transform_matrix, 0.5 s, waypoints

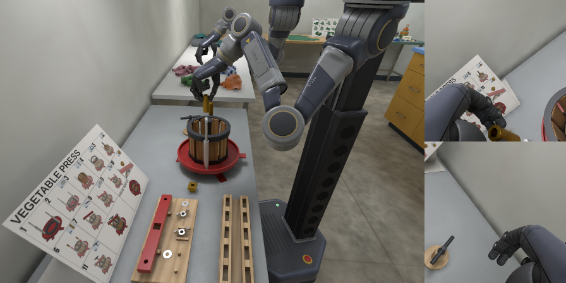R 341 -461 362, 0 0 -100, 99 12 0, 46, tips 15 16 124, 24 77 125, 7 77 125, -10 40 66, -22 39 60. L 428 16 371, 0 0 -100, -97 26 0, 13, tips 16 -33 124, 24 -60 125, 7 -61 125, -10 -42 56, -22 -42 51. Base. Camera 548 718 666, -17 -82 -55, -98 19 1
right matrix: -0.120 0.993 0.000 0.341 0.993 0.120 0.003 -0.461 0.003 0.000 -1.000 0.362; gripper: 0.046; thumb: 0.015 0.016 0.124; index: 0.024 0.077 0.125; middle: 0.007 0.077 0.125; ring: -0.010 0.040 0.066; little: -0.022 0.039 0.060
left matrix: -0.256 -0.967 0.001 0.428 -0.967 0.256 0.001 0.016 -0.001 -0.001 -1.000 0.371; gripper: 0.013; thumb: 0.016 -0.033 0.124; index: 0.024 -0.060 0.125; middle: 0.007 -0.061 0.125; ring: -0.010 -0.042 0.056; little: -0.022 -0.042 0.051
base: 0.000 0.000 0.000

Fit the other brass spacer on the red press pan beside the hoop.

right matrix: -0.120 0.993 0.000 0.341 0.993 0.120 0.002 -0.461 0.002 0.000 -1.000 0.362; little: -0.021 0.039 0.060
left matrix: -0.254 -0.967 0.000 0.426 -0.967 0.254 0.002 0.006 -0.002 0.001 -1.000 0.366; gripper: 0.000; thumb: 0.016 -0.045 0.120; index: 0.023 -0.054 0.123; middle: 0.005 -0.055 0.123; ring: -0.011 -0.042 0.056
